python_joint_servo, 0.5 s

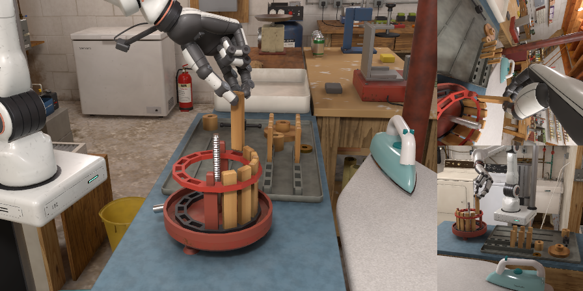R joints 10 -4 107 34 56 -136, 649 23 288, 60 -15 -79, 27 96 2, 8, tips 21 50 176, 34 78 178, 9 80 177, -14 60 80, -31 59 72. Torso joints 510. Base. Camera 941 -816 538, -34 86 -38, 93 36 -2
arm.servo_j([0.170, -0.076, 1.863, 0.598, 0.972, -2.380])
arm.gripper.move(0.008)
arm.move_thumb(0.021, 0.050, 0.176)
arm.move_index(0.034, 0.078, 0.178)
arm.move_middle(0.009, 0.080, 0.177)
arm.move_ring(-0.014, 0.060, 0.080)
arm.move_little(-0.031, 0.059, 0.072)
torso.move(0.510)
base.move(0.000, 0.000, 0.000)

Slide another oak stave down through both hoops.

arm.servo_j([0.170, -0.082, 1.893, 0.626, 0.943, -2.378])
arm.gripper.move(0.000)
arm.move_thumb(0.022, 0.059, 0.174)
arm.move_index(0.033, 0.073, 0.176)
arm.move_middle(0.008, 0.076, 0.175)
arm.move_ring(-0.014, 0.061, 0.080)
arm.move_little(-0.030, 0.059, 0.072)
